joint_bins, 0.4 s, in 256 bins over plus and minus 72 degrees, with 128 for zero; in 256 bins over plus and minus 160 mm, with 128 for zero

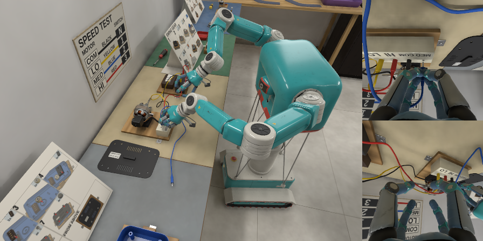R joints 117 28 -93 93 65 -68 42, 560 39 144, 71 11 -69, 32 83 46, 46, tips 0 -30 123, 30 0 123, 0 29 123, -30 0 123. L joints 90 63 -80 100 62 -52 13, 633 208 91, 67 -19 -72, -33 80 -51, 4, tips 0 5 122, 5 0 122, 0 -12 121, -12 0 121. Torso joints 306. Base. Camera 529 920 823, 2 -70 -71, -100 -3 -1

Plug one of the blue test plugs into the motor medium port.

128 128 128 128 128 128 128 94 128 128 128 128 128 128 128 128 128 128 128 128 127 127 128 127 127 129 128 0 128 128 128 128 128 128 128 128 128 128 128 128 128 128 128 128
